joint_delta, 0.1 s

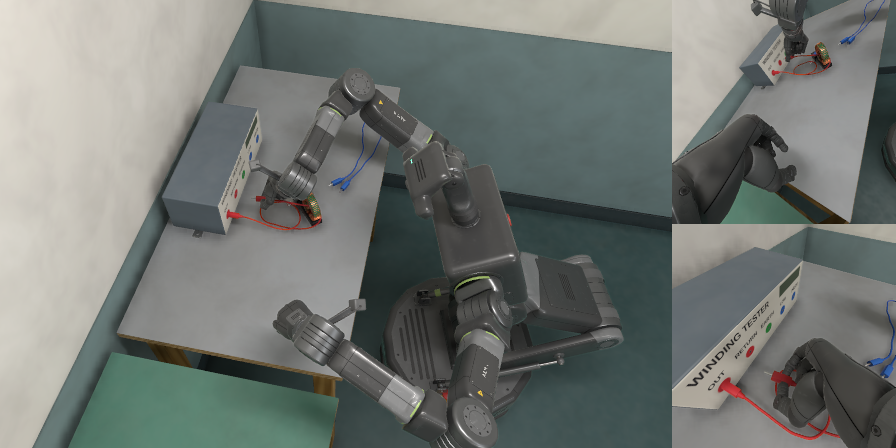R joints 148 25 -111 97 -90 101 -8, 616 -165 882, 51 11 -86, -12 -97 -19, 1, tips 17 34 106, 18 56 108, 6 45 62, -10 42 56, -22 42 51. L joints 156 60 -110 96 -48 74 160, 519 237 941, -9 -6 -99, -54 84 0, 12, tips 15 -28 124, 15 -66 126, 6 -44 74, -10 -40 66, -21 -39 60. Torso joints 70. Base. Camera 501 745 2056, -5 -57 -82, -100 8 1

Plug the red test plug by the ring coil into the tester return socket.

R477510485474488491554499t502514493i503487491m500499501r500500500l500500500 L500500500500500500500499t500500500i500500500m500500500r500500500l500499499 B500500500
